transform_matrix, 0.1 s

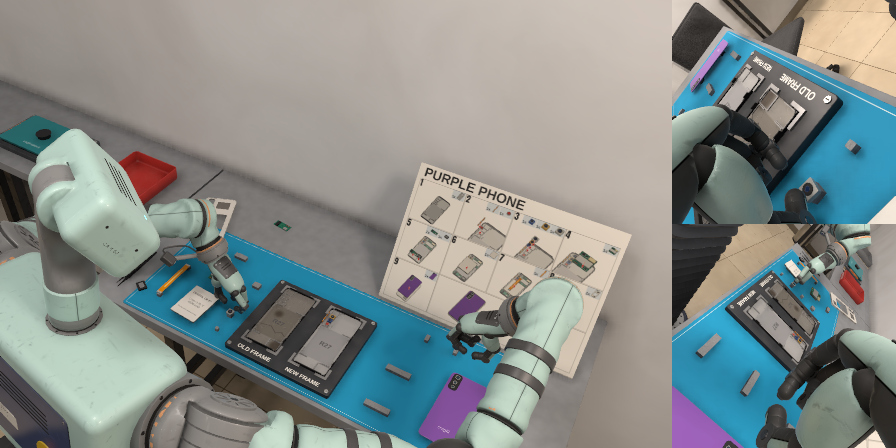R 509 -360 170, 0 0 -100, -13 99 0, 1, tips 15 29 91, 15 50 92, 6 36 62. L 405 111 27, 0 0 -100, -5 100 0, 11, tips 15 -23 90, 15 -56 92, 6 -36 63. Base. Camera -193 -598 1053, 60 46 -66, 63 -77 4
right matrix: -0.992 -0.129 0.001 0.509 -0.129 0.992 0.001 -0.360 -0.001 0.001 -1.000 0.170; gripper: 0.001; thumb: 0.015 0.029 0.091; index: 0.015 0.050 0.092; middle: 0.006 0.036 0.062
left matrix: -0.999 -0.048 0.003 0.405 -0.048 0.999 -0.001 0.111 -0.003 -0.001 -1.000 0.027; gripper: 0.011; thumb: 0.015 -0.023 0.090; index: 0.015 -0.056 0.092; middle: 0.006 -0.036 0.063
base: 0.000 0.000 0.000

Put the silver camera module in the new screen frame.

right matrix: -0.992 -0.129 0.001 0.509 -0.129 0.992 0.001 -0.359 -0.001 0.000 -1.000 0.170; thumb: 0.014 0.029 0.091; middle: 0.006 0.037 0.062
left matrix: -0.999 -0.048 0.003 0.405 -0.048 0.999 -0.001 0.111 -0.003 -0.001 -1.000 0.020; thumb: 0.015 -0.023 0.091; middle: 0.006 -0.037 0.062
